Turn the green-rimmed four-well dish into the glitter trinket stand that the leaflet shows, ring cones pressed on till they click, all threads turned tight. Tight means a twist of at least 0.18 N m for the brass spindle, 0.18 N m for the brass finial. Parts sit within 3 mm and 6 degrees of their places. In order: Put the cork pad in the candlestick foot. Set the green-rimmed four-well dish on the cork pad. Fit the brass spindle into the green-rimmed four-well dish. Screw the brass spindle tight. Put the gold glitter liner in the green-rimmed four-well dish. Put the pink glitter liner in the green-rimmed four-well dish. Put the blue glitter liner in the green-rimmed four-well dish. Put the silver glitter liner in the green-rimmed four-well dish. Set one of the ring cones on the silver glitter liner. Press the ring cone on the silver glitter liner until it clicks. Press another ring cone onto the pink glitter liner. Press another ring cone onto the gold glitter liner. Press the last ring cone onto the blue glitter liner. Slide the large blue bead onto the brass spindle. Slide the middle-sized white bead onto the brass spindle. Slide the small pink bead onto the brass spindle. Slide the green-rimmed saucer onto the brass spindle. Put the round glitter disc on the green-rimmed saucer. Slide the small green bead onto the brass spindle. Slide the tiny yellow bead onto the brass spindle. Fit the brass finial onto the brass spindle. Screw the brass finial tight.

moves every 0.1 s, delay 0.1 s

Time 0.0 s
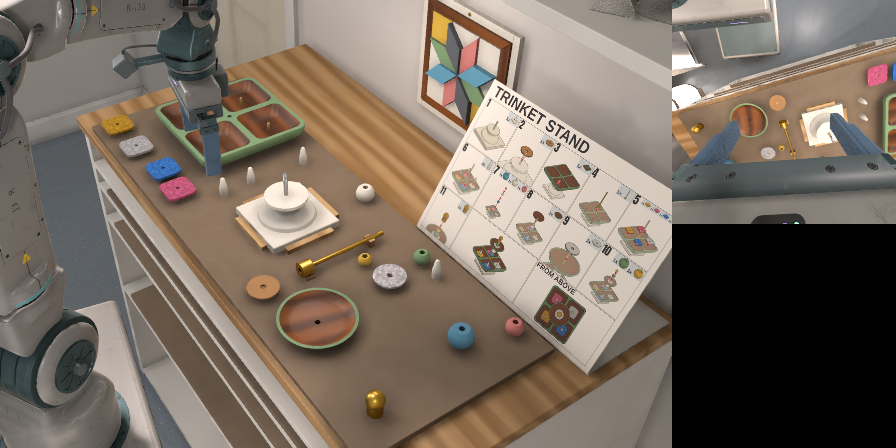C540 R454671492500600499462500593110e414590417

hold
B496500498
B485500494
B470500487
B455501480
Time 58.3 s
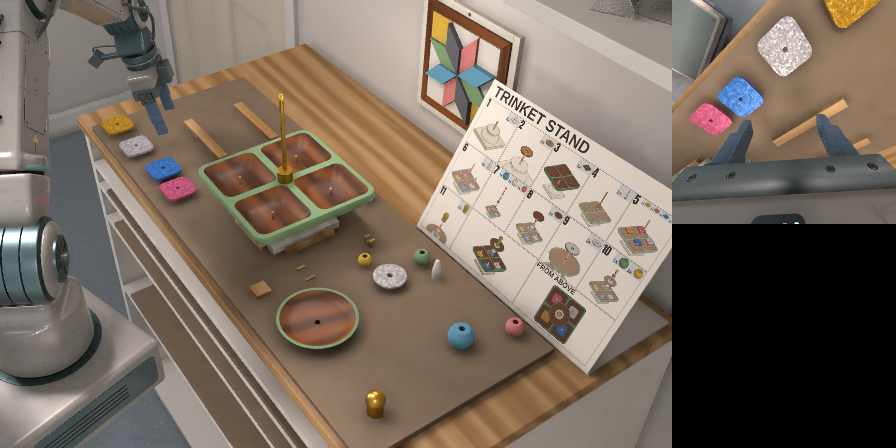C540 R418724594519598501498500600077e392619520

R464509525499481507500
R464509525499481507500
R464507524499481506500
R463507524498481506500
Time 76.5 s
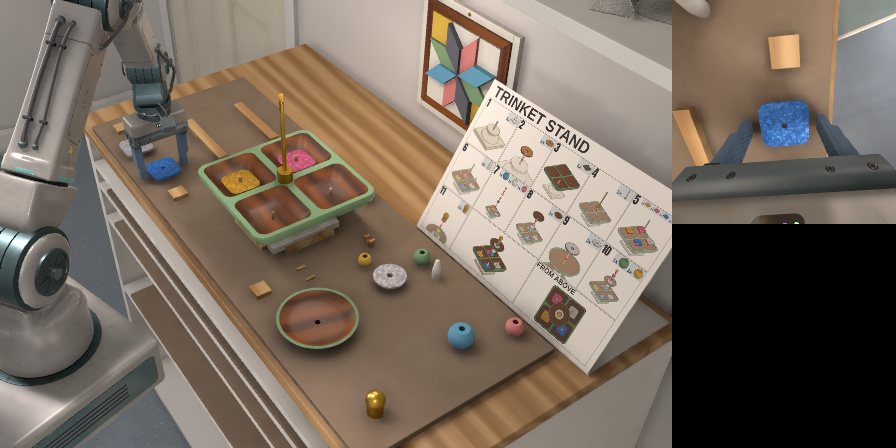C540 R418741576500600499416500445077e419619515

R499500500501500500460
R500500500501500500460
R500500500500500500460
R500499500500500500490
R500495500500500501490
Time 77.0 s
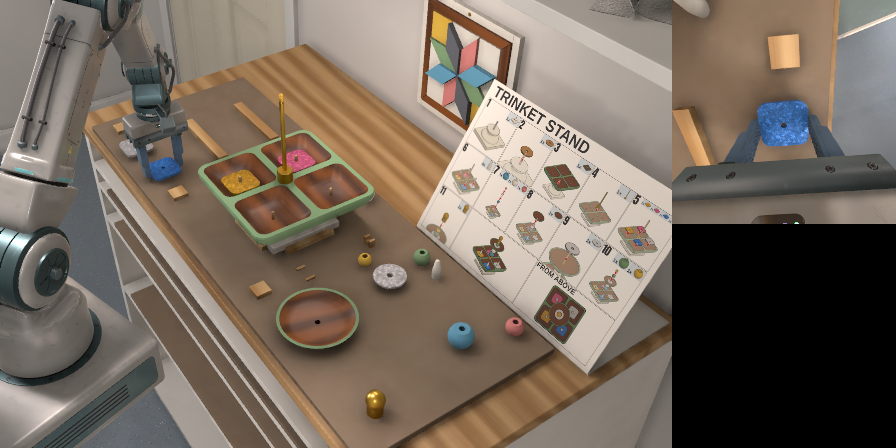C540 R418741576501600500416500445057e419619515

R500485499500500500490
R502473494
R503463486
R507460474
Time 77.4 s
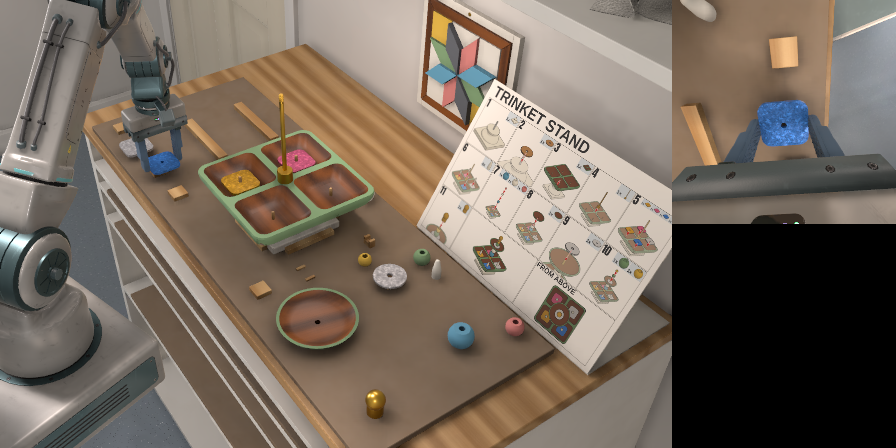C540 R418734574501600500416500445057e418613509

R511462463
R517469455
R521475451
R525480451
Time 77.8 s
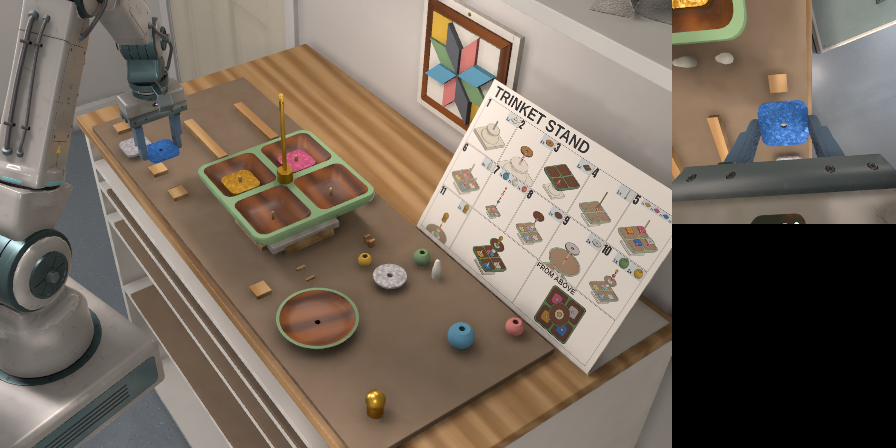C540 R422721562501600500416500445057e417604496

R528484452
R533487454499501500500
R537489456
R541491459
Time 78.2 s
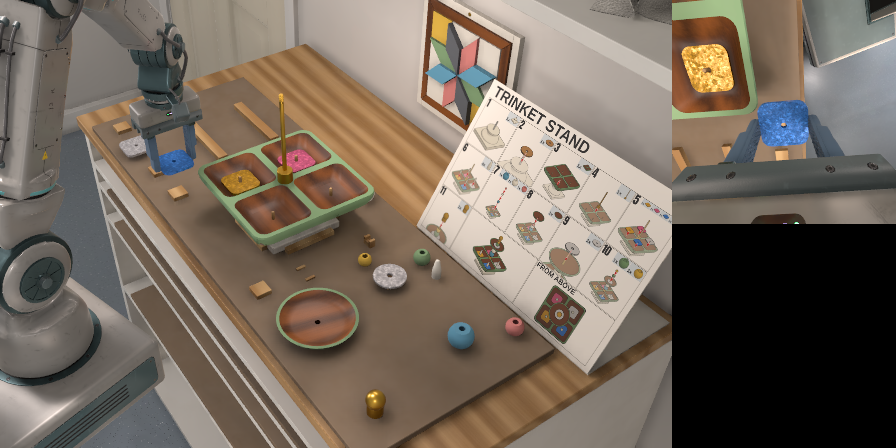C540 R433714543500600500416500446057e415596480

R545493462500500500500
R548495467
R551497472
R553501477
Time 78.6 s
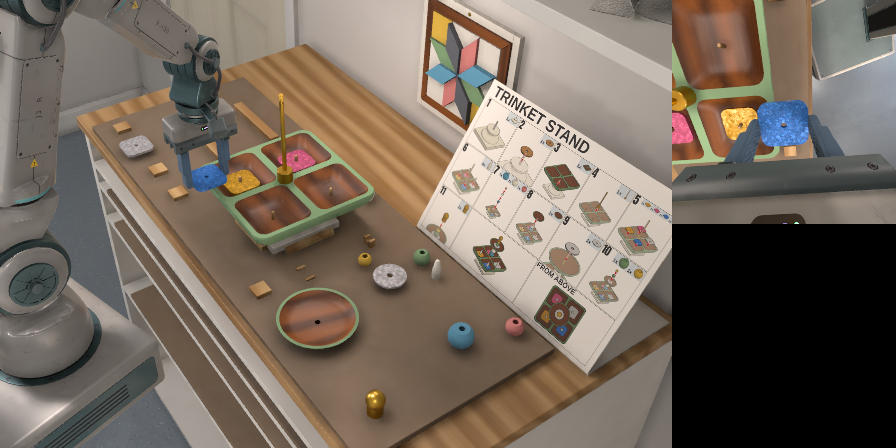C540 R450711527500600500416500446057e415594471

R554504483
R547509488
R535514493
R521518497
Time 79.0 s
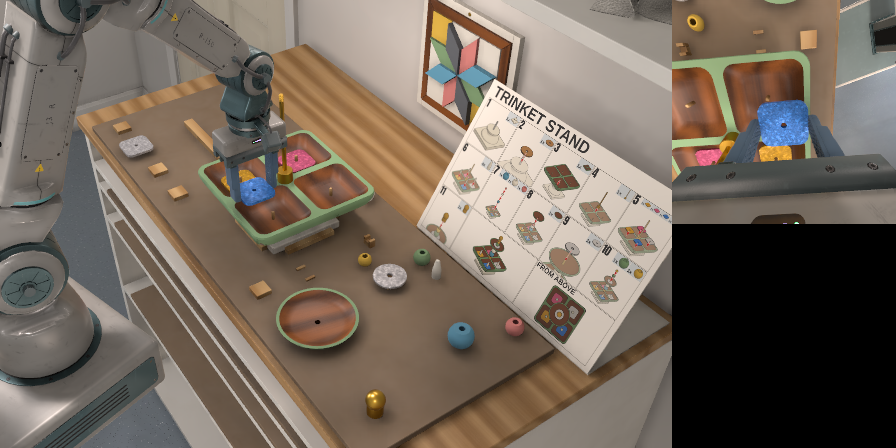C540 R470712519499600500416499446057e424597470

R509518500
R502514500
R499507500500501500500
hold
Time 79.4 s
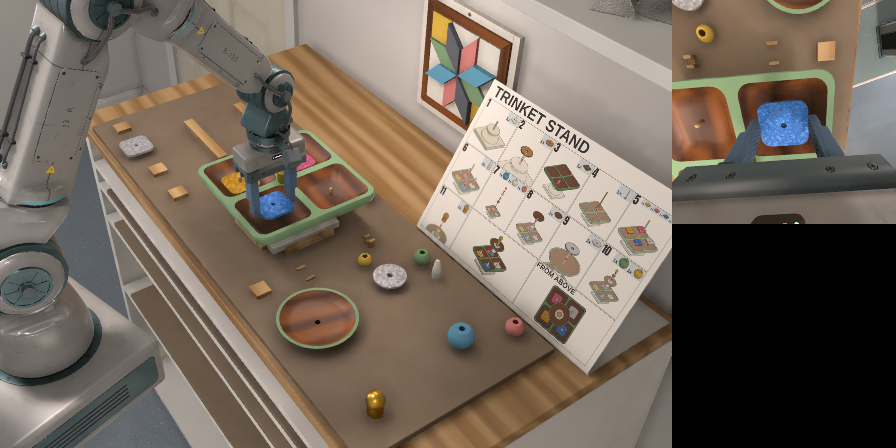C540 R475719518500600500416499446057e431600473

hold
R500501501
R500503501
R500506500
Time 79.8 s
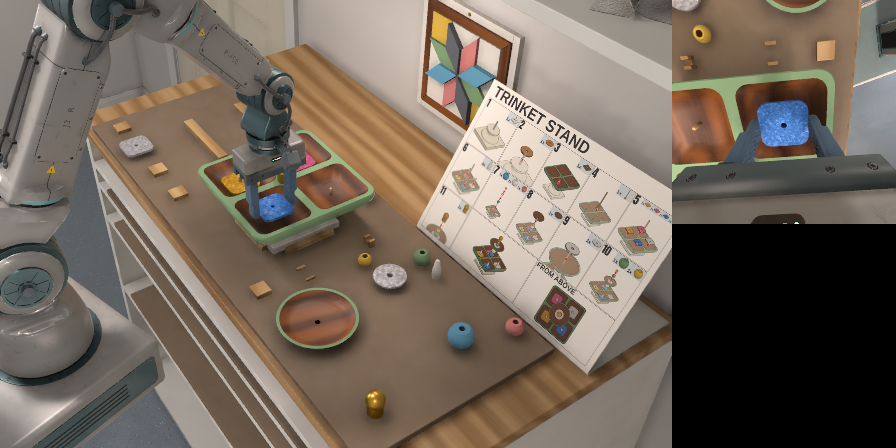C540 R475720518500600500415499447057e431600473

R499508500
R499510500
R500510500
hold
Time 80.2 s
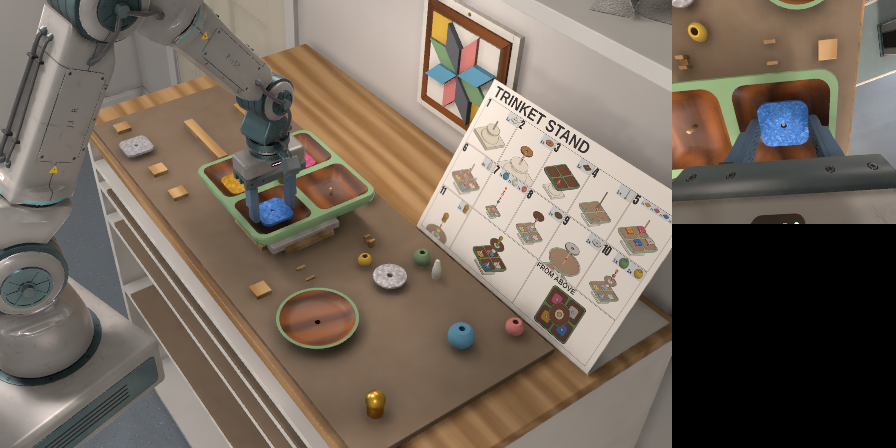C540 R475723518500600500415499447057e433601474

R500502500
hold
hold
R500502500500499500510
R500502500500499500505
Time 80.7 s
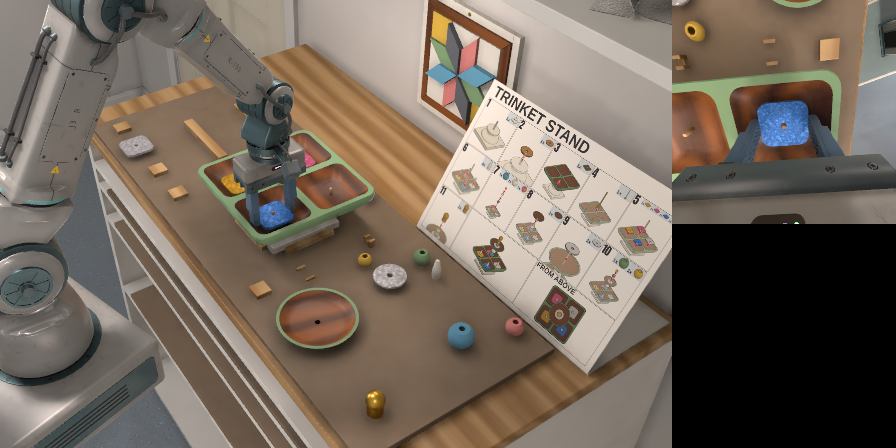C540 R475724518500600500415500447057e433601475

hold
hold
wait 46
R500496500
R500486500
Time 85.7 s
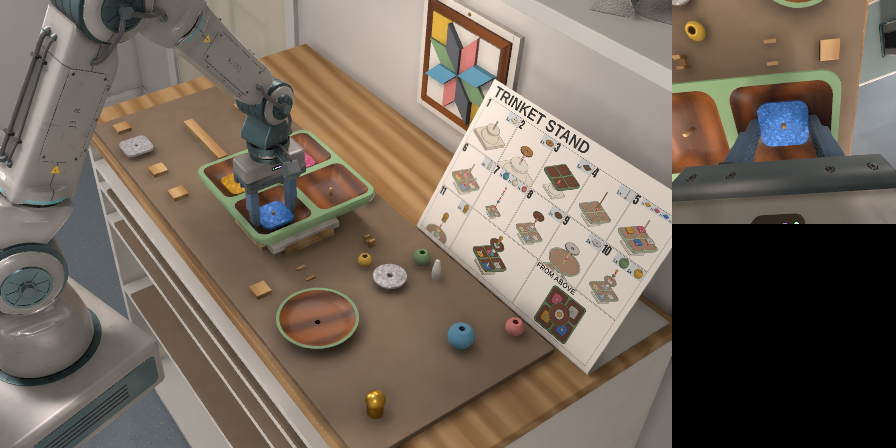C540 R475724518500600500416500446057e433601475

R497478500
R491474501
R479476505
R463481510
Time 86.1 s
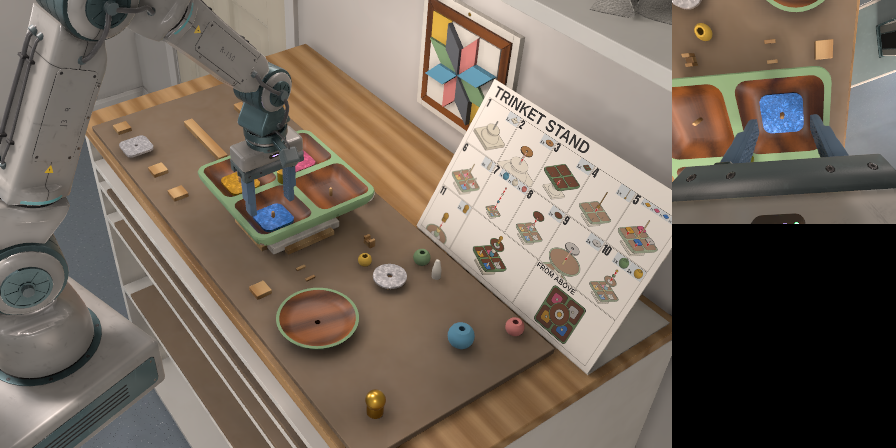C540 R474717519500600500416500446062e429599472

R450487516
R445493521
R446499526
R448503531
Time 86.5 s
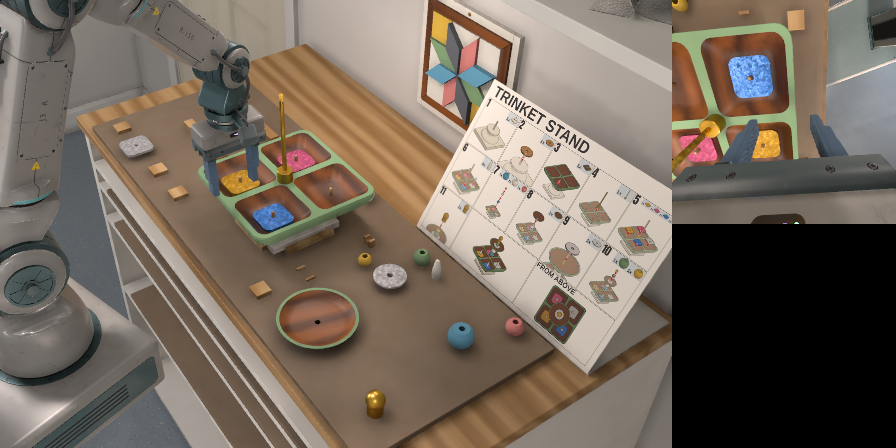C540 R457711525500600500416500446062e418595470

R451505536
R455507541
R459510544500500500515
R462511547
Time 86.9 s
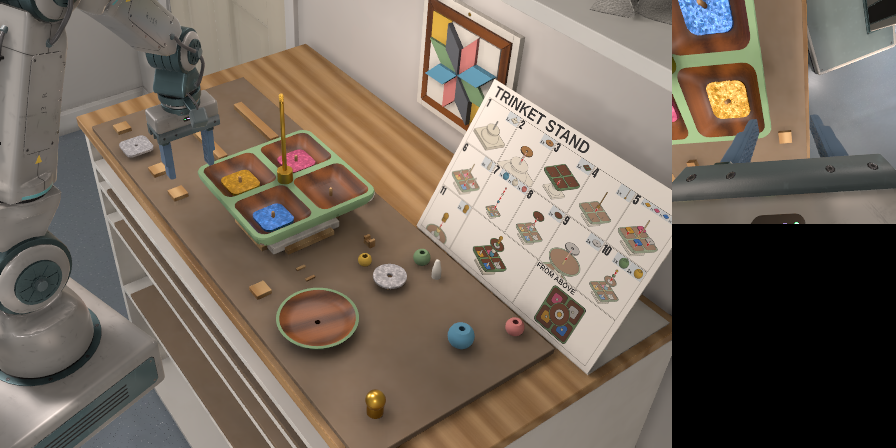C540 R437712539500600499416500446062e415596477

R465512549
R468513550
R470515551
R471515551
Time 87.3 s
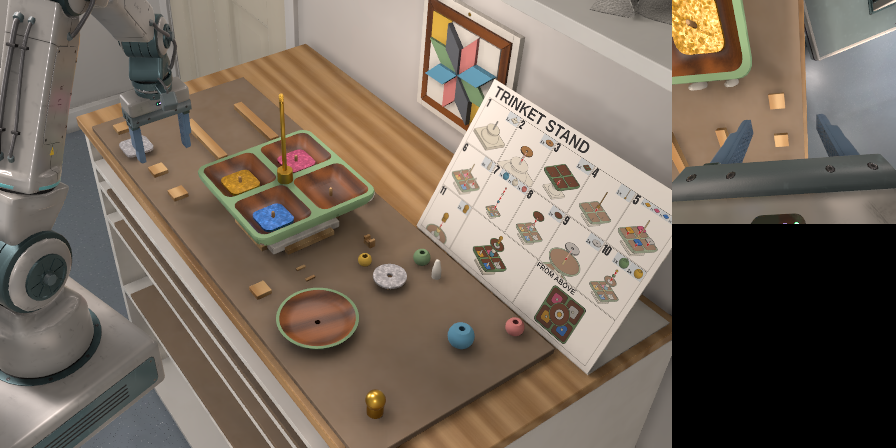C540 R423717558501600499416500446077e416602492

R471516551
R471517551
R471518548500499501500
R471517544
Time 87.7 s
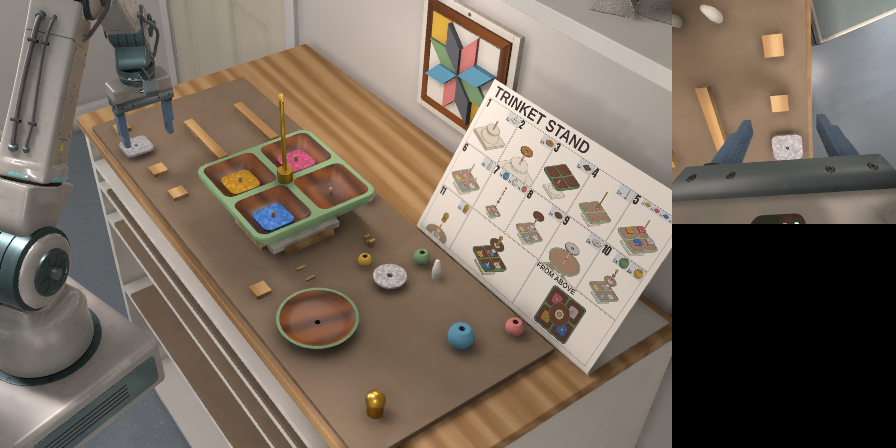C540 R412724579501600499416500446077e415612509

R476516535
R482513523501500500500
R490509512
R496504505
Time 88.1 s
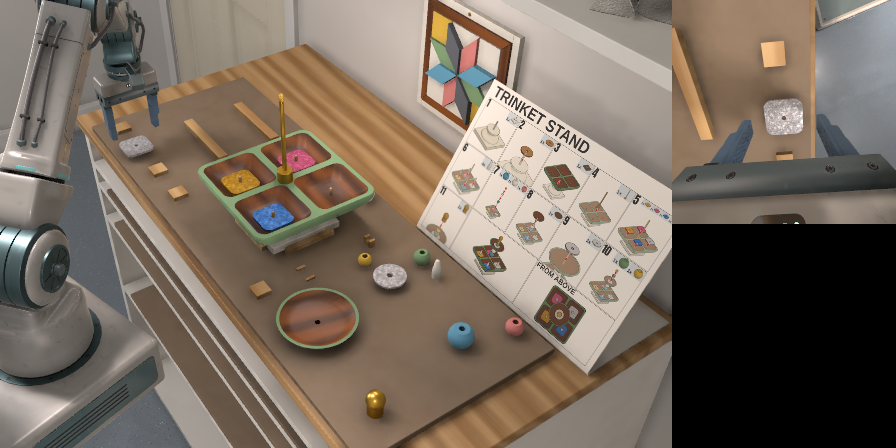C540 R403730594500600499416499445077e411623521

hold
hold
hold
hold
R501508500
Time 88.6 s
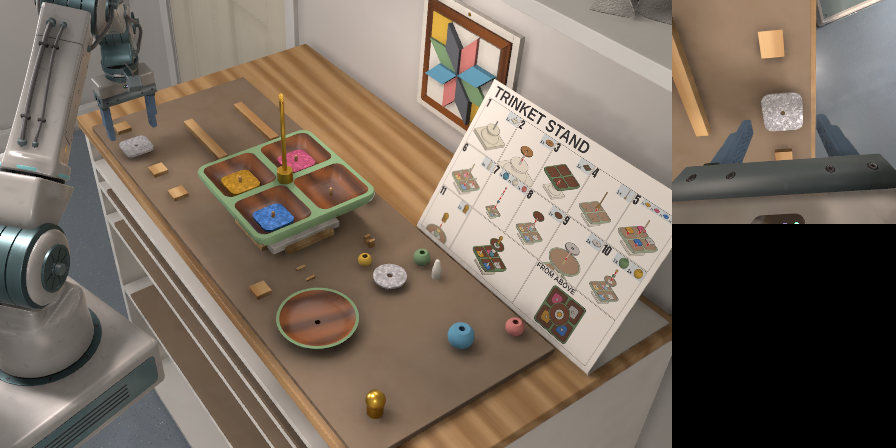C540 R402731595500600499416500445077e411624522

R501516500
R501521500
R500518500
R500514500
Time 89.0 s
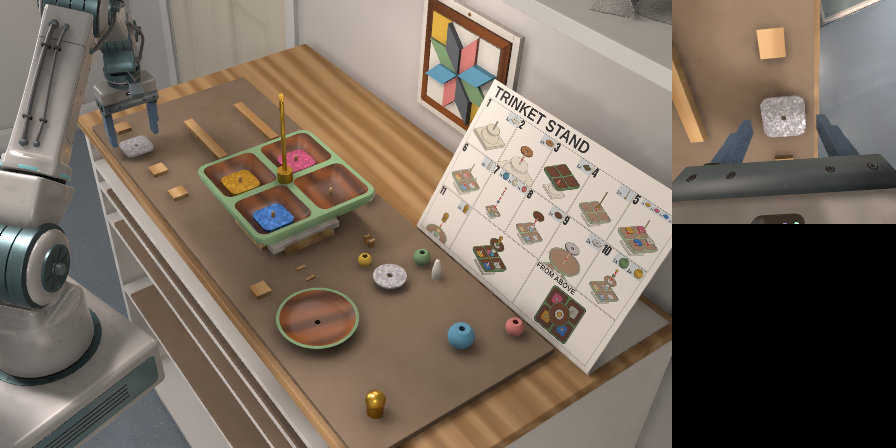C540 R402736595500600499416500445077e411627524

R500510500
R500506500
hold
hold
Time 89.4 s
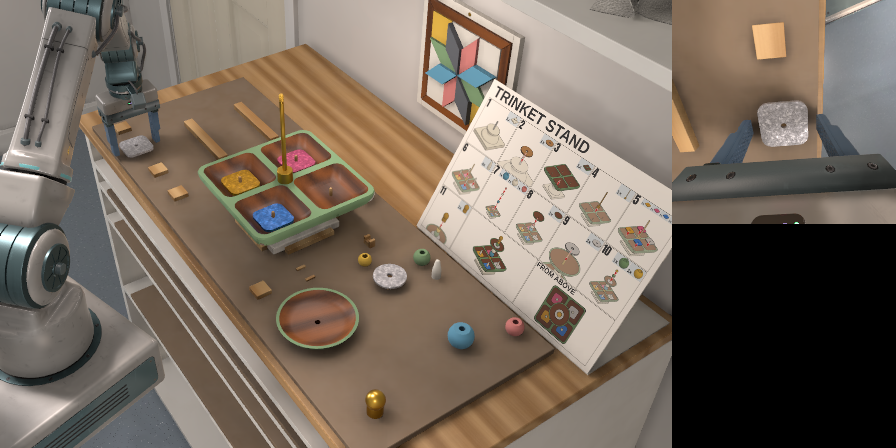C540 R402741595500600499416500445077e411629526

R500499500500500500460
R500500500500500500460
R500500500500500500460
R500500500500500500490
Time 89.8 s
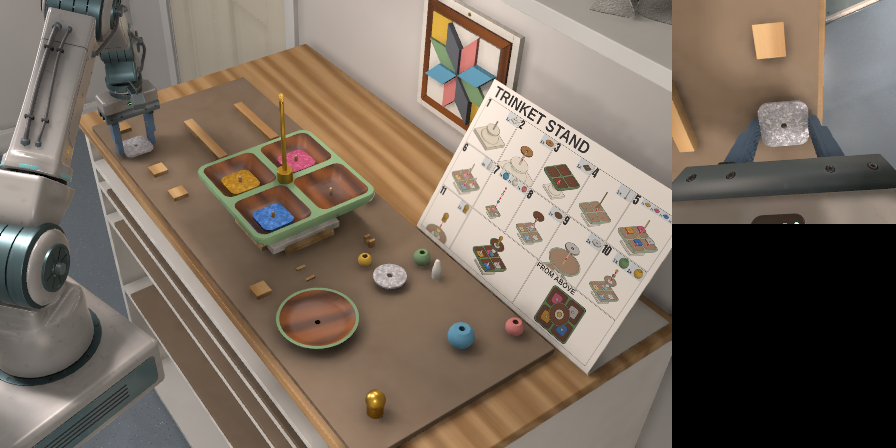C540 R402741595500600499416500445057e411629526

R501499500500500500490
R502492499500500500490
R505485498
R516479495
R529477492
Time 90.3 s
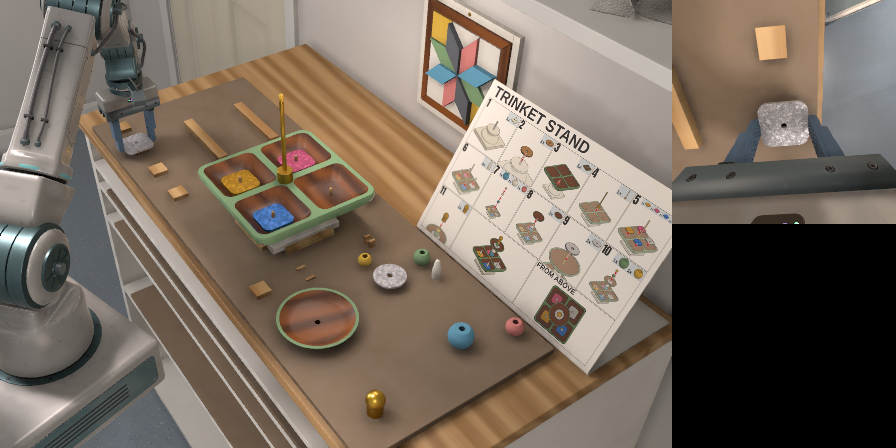C540 R403738595500600499416500445057e411627525

R541476489
R548476486
R553478484
R555479484
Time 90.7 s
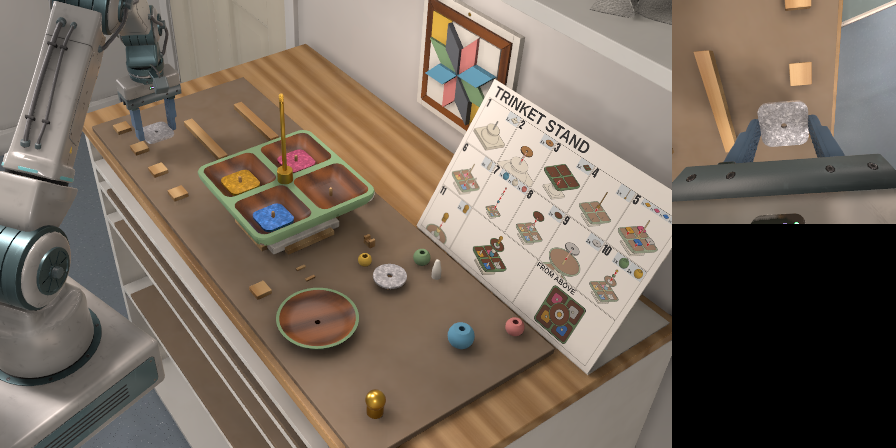C540 R417729591500600499416500445057e418621518

R555481483
R554482483500501499500
R555484483
R555485482
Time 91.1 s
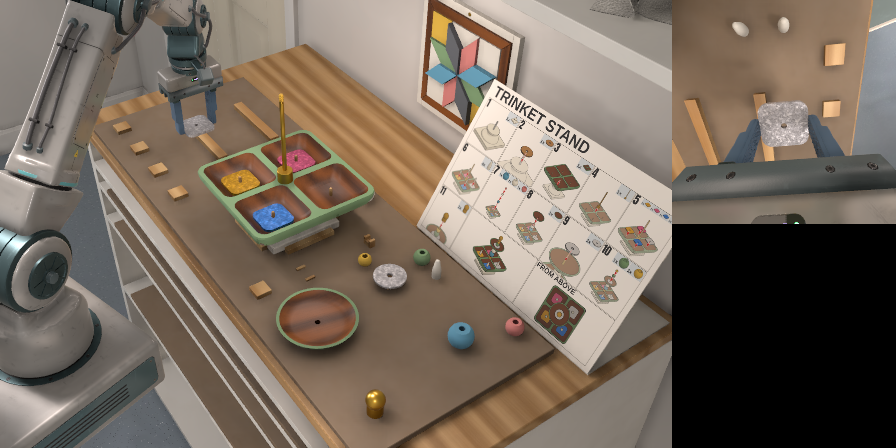C540 R441720583500600499416500446057e428616508

R556487481
R555487480e524499482
R555489479
R555490478
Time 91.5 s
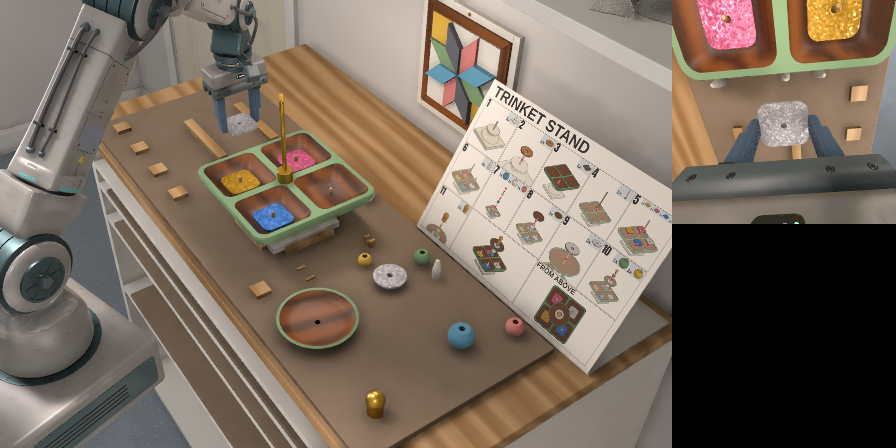C540 R460715576500600499416500446057e435616502

R554491476
R553492474
R552494471
R550495468
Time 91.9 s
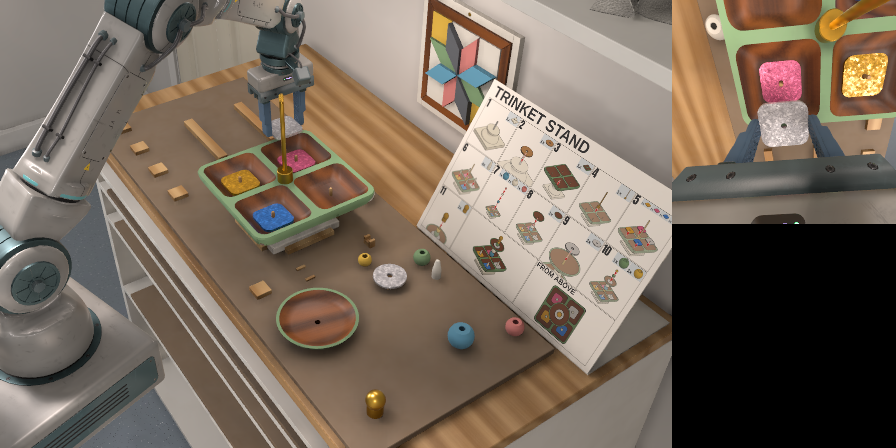C540 R481712566500600499416500446057e443616496

R546497463
R540498458
R527501454
R513505453
